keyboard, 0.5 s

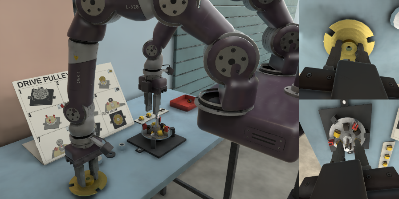R 11 359 825, 0 100 0, -79 0 61, 25. L -183 476 579, 1 100 0, 68 0 73, 34. Base. Camera 1344, 0 36 93, 100 0 0

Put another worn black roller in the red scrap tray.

R> a18 f1 w16 q22 L> x33
